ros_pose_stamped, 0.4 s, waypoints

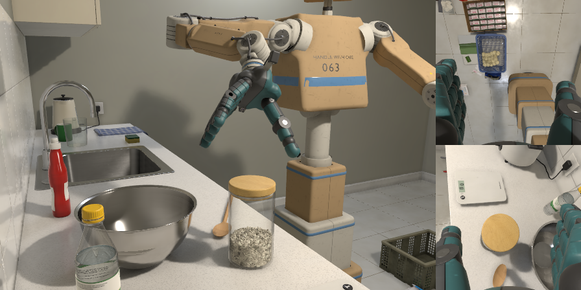R 506 -614 270, 60 -36 -71, -23 -93 27, 156, tips 0 -96 181, 43 93 184, 14 93 184, -14 93 184, -43 93 184. L 653 242 101, 0 0 -100, 0 -100 0, 156, tips 0 97 180, 43 -93 183, 14 -93 183, -14 -93 183, -43 -93 183. Camera 1159 -1004 425, -88 41 -22, 43 90 0
right_pose: {position: {x: 0.5058, y: -0.6142, z: 0.2698}, orientation: {x: 0.923, y: -0.060, z: 0.339, w: 0.171}}
right_gripper: {position: 0.1564}
right_thumb: {thumb_x: 0.0000, thumb_y: -0.0960, thumb_z: 0.1806}
right_index: {index_x: 0.0427, index_y: 0.0930, index_z: 0.1836}
right_middle: {middle_x: 0.0142, middle_y: 0.0930, middle_z: 0.1836}
right_ring: {ring_x: -0.0142, ring_y: 0.0930, ring_z: 0.1836}
right_little: {little_x: -0.0427, little_y: 0.0930, little_z: 0.1836}
left_pose: {position: {x: 0.6530, y: 0.2415, z: 0.1009}, orientation: {x: -1.000, y: 0.000, z: 0.001, w: 0.001}}
left_gripper: {position: 0.1564}
left_thumb: {thumb_x: 0.0000, thumb_y: 0.0966, thumb_z: 0.1802}
left_index: {index_x: 0.0427, index_y: -0.0934, index_z: 0.1834}
left_middle: {middle_x: 0.0142, middle_y: -0.0934, middle_z: 0.1834}
left_ring: {ring_x: -0.0142, ring_y: -0.0934, ring_z: 0.1834}
left_little: {little_x: -0.0427, little_y: -0.0934, little_z: 0.1834}

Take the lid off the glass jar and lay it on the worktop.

right_pose: {position: {x: 0.5102, y: -0.6150, z: 0.2632}, orientation: {x: 0.923, y: -0.060, z: 0.339, w: 0.171}}
right_gripper: {position: 0.1428}
right_thumb: {thumb_x: 0.0000, thumb_y: -0.0838, thumb_z: 0.1806}
right_index: {index_x: 0.0427, index_y: 0.0806, index_z: 0.1837}
right_middle: {middle_x: 0.0142, middle_y: 0.0806, middle_z: 0.1837}
right_ring: {ring_x: -0.0142, ring_y: 0.0806, ring_z: 0.1837}
right_little: {little_x: -0.0427, little_y: 0.0806, little_z: 0.1837}
left_pose: {position: {x: 0.6531, y: 0.2417, z: 0.1009}, orientation: {x: -1.000, y: 0.000, z: 0.000, w: 0.000}}
